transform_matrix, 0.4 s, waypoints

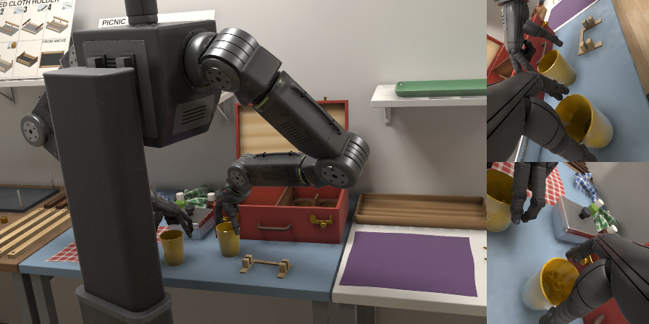R 269 20 882, 0 0 -100, 34 94 0, 81, tips 13 -8 104, 20 85 106, 5 88 105, -8 34 56, -18 33 51. L 157 123 877, 0 0 -100, -75 66 0, 81, tips 12 9 104, 20 -89 105, 5 -88 105, -8 -34 55, -18 -33 50. Base. Camera -725 -876 1468, 74 61 -29, 61 -78 -8
right matrix: -0.941 0.338 -0.002 0.269 0.338 0.941 -0.004 0.020 0.001 -0.004 -1.000 0.882; gripper: 0.081; thumb: 0.013 -0.008 0.104; index: 0.020 0.085 0.106; middle: 0.005 0.088 0.105; ring: -0.008 0.034 0.056; little: -0.018 0.033 0.051
left matrix: -0.665 -0.747 0.001 0.157 -0.747 0.665 -0.004 0.123 0.002 -0.003 -1.000 0.877; gripper: 0.081; thumb: 0.012 0.009 0.104; index: 0.020 -0.089 0.105; middle: 0.005 -0.088 0.105; ring: -0.008 -0.034 0.055; little: -0.018 -0.033 0.050
base: 0.000 0.000 0.000

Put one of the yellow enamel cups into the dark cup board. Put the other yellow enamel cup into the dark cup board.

right matrix: -0.941 0.338 0.000 0.269 0.338 0.941 0.001 0.021 0.001 0.001 -1.000 0.873; index: 0.020 0.087 0.106; ring: -0.009 0.034 0.056
left matrix: -0.671 -0.741 0.002 0.157 -0.741 0.671 -0.003 0.123 0.001 -0.003 -1.000 0.873; index: 0.020 -0.088 0.105; little: -0.017 -0.033 0.049
